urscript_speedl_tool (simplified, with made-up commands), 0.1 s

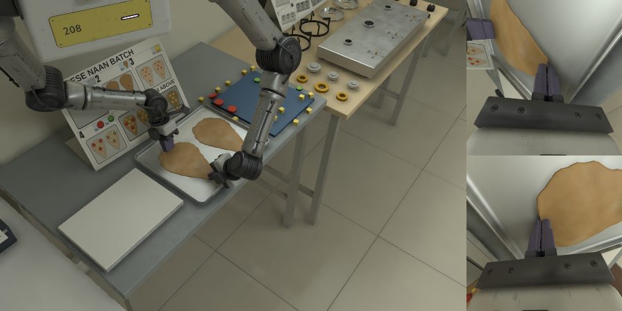R -214 1044 1039, 19 97 -16, 76 -24 -61, 0. L -53 1039 910, -55 71 44, 55 71 -44, 0. Base. Camera 1065, 0 72 69, 100 -1 0

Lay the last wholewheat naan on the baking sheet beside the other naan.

right: speedl(in_tool([0.000, 0.000, 0.000, 0.00, 0.00, 0.00]), a=5)
right: rq_move(200)
left: speedl(in_tool([0.000, 0.000, 0.000, 0.00, 0.00, 0.00]), a=5)
left: rq_move(216)
set_base([0.000, 0.000, 0.00])
